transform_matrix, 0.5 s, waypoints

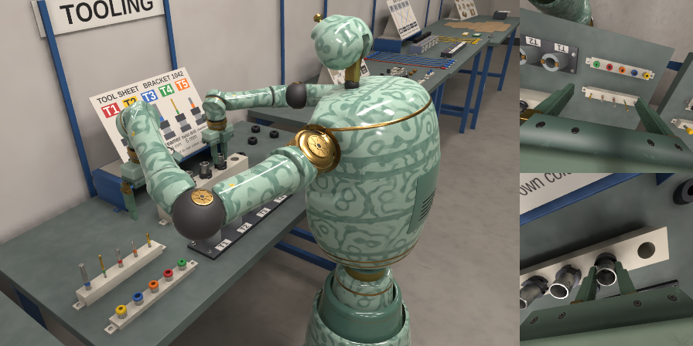R 575 -4 929, 1 0 -100, -10 -100 0, 31. L 367 456 1063, 0 0 -100, 0 100 0, 110. Base. Camera -358 976 1602, 53 -69 -48, -80 -59 -4
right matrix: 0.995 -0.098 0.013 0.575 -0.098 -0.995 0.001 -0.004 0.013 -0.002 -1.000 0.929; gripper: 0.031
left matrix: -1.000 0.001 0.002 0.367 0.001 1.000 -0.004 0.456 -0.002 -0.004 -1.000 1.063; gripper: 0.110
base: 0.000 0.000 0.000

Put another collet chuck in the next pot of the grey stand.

right matrix: 0.996 -0.088 0.012 0.561 -0.088 -0.996 0.003 -0.006 0.012 -0.004 -1.000 1.002; gripper: 0.021
left matrix: -1.000 0.001 0.002 0.368 0.001 1.000 -0.004 0.456 -0.002 -0.004 -1.000 1.063
